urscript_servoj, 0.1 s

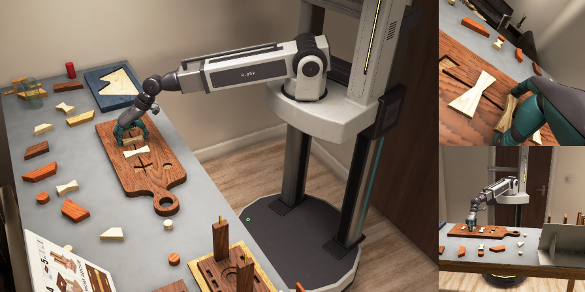R joints 43 78 65 17 -45 -30, 543 -393 43, -1 0 -100, 92 -38 -1, 86, tips 15 -4 122, 24 97 121, 6 97 123, -8 30 75, -18 32 67. Torso joints 699. Base. Camera 1115 834 1018, -50 -61 -61, -77 64 -2
servoj([0.7544, 1.3588, 0.065, 0.3013, -0.7788, -0.5164])
rq_move(20)
set_thumb([0.015, -0.004, 0.122])
set_index([0.024, 0.097, 0.121])
set_middle([0.006, 0.097, 0.123])
set_ring([-0.008, 0.030, 0.075])
set_little([-0.018, 0.032, 0.067])
set_torso([0.699])
set_base([0.000, 0.000, 0.0000])

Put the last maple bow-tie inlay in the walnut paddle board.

set_thumb([0.015, -0.003, 0.122])
set_ring([-0.009, 0.031, 0.077])
set_little([-0.018, 0.032, 0.070])
